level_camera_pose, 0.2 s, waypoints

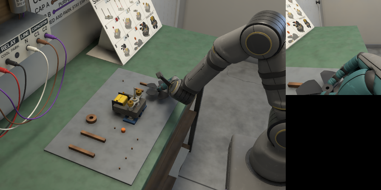R 89 700 905, -59 67 45, 61 0 79, 5, tips 13 28 104, 13 53 105, 5 37 56. Base. Camera 1608, 2 63 77, 100 -3 0
R522675476441567545561500579005t500500500i500500500m500500500 B500500500

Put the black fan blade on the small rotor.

R521664471441568544560500580000t501507498i502493498m500500498
